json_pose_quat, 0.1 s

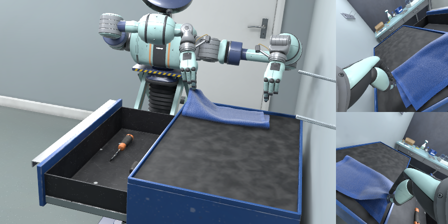R 438 246 253, -2 20 -98, 99 13 1, 0, tips 16 38 124, 16 55 125, 7 45 63, -10 43 55. L 440 527 251, 1 1 -100, -100 1 -1, 0, tips 15 -42 123, 17 -52 125, 7 -45 63, -10 -43 56. Camera 1979 574 779, -89 -25 -38, -29 96 6
{"right": {"position": [0.438, 0.246, 0.253], "rotation": [0.075, -0.655, -0.749, -0.071], "gripper": 0.000, "thumb": [0.016, 0.038, 0.124], "index": [0.016, 0.055, 0.125], "middle": [0.007, 0.045, 0.063], "ring": [-0.010, 0.043, 0.055]}, "left": {"position": [0.440, 0.527, 0.251], "rotation": [0.008, -0.704, 0.710, -0.002], "gripper": 0.000, "thumb": [0.015, -0.042, 0.123], "index": [0.017, -0.052, 0.125], "middle": [0.007, -0.045, 0.063], "ring": [-0.010, -0.043, 0.056]}}

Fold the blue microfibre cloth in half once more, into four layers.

{"right": {"position": [0.437, 0.246, 0.249], "thumb": [0.016, 0.045, 0.121], "index": [0.018, 0.047, 0.122], "ring": [-0.010, 0.043, 0.056]}, "left": {"position": [0.437, 0.527, 0.247], "rotation": [0.008, -0.704, 0.710, -0.003], "thumb": [0.015, -0.043, 0.124], "index": [0.017, -0.050, 0.125], "middle": [0.007, -0.044, 0.074], "ring": [-0.010, -0.040, 0.066]}}
